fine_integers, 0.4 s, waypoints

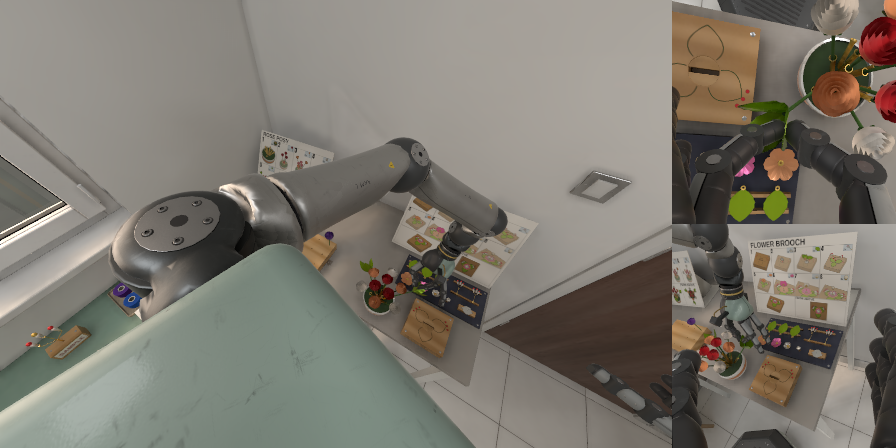R 474 -237 442, 55 71 -44, 68 -69 -25, 126, tips 0 -75 145, 23 74 147, 0 74 147, -23 74 147. L 501 101 165, -40 2 -92, -33 93 16, 0, tips 0 9 145, 23 -82 144, 0 -6 147, -23 -82 144. Base. Head 49 52. Camera 104 55 866, 40 47 -79, 76 -65 0
47446,-23707,44199,-21487,-6996,-11670,12610,0,-7530,14509,2303,7363,14674,0,7363,14674,-2303,7362,14674,50140,10121,16450,5007,-26903,-1293,0,0,941,14463,2303,-8201,14384,0,-554,14678,-2303,-8167,14387,0,0,0,8573,9081

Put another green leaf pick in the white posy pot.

47447,-23784,44170,-21492,-6999,-11661,12610,0,-7529,14510,2303,7361,14675,0,7361,14675,-2303,7361,14675,48907,11306,14854,4979,-26915,-1499,0,0,-126,13984,2303,-8170,14399,0,1093,13881,-2303,-8132,14404,6,12,-2,8547,9060
